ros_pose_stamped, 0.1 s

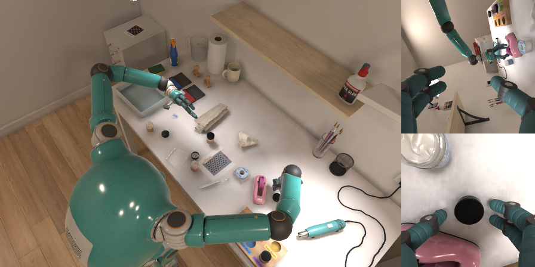R 585 -330 24, -1 0 -100, -43 -90 1, 57, tips 0 -37 145, 12 36 147, -12 37 146. L 469 170 257, -1 -100 0, 34 0 -94, 60, tips 0 39 145, 12 -38 146, -12 -38 146. Base. Camera -59 -478 1305, 38 42 -82, 77 -64 3
right_pose: {position: {x: 0.5848, y: -0.3305, z: 0.0245}, orientation: {x: 0.976, y: -0.219, z: -0.004, w: 0.002}}
right_gripper: {position: 0.0567}
right_thumb: {thumb_x: 0.0000, thumb_y: -0.0373, thumb_z: 0.1450}
right_index: {index_x: 0.0115, index_y: 0.0364, index_z: 0.1468}
right_middle: {middle_x: -0.0115, middle_y: 0.0366, middle_z: 0.1465}
left_pose: {position: {x: 0.4693, y: 0.1702, z: 0.2575}, orientation: {x: 0.123, y: 0.697, z: -0.697, w: 0.117}}
left_gripper: {position: 0.0602}
left_thumb: {thumb_x: 0.0000, thumb_y: 0.0393, thumb_z: 0.1453}
left_index: {index_x: 0.0115, index_y: -0.0383, index_z: 0.1461}
left_middle: {middle_x: -0.0115, middle_y: -0.0376, middle_z: 0.1462}
base: {forward: 0.0000, left: 0.0000, turn_left: 0.000}

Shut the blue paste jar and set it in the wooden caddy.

right_pose: {position: {x: 0.5845, y: -0.3301, z: 0.0155}, orientation: {x: 0.976, y: -0.219, z: -0.002, w: 0.001}}
right_gripper: {position: 0.0574}
right_thumb: {thumb_x: 0.0000, thumb_y: -0.0382, thumb_z: 0.1450}
right_index: {index_x: 0.0115, index_y: 0.0363, index_z: 0.1469}
right_middle: {middle_x: -0.0115, middle_y: 0.0371, middle_z: 0.1465}
left_pose: {position: {x: 0.4692, y: 0.1702, z: 0.2576}, orientation: {x: 0.124, y: 0.697, z: -0.697, w: 0.117}}
left_gripper: {position: 0.0600}
left_thumb: {thumb_x: 0.0000, thumb_y: 0.0396, thumb_z: 0.1453}
left_index: {index_x: 0.0115, index_y: -0.0382, index_z: 0.1461}
left_middle: {middle_x: -0.0115, middle_y: -0.0377, middle_z: 0.1461}
base: {forward: -0.0001, left: -0.0002, turn_left: 0.000}
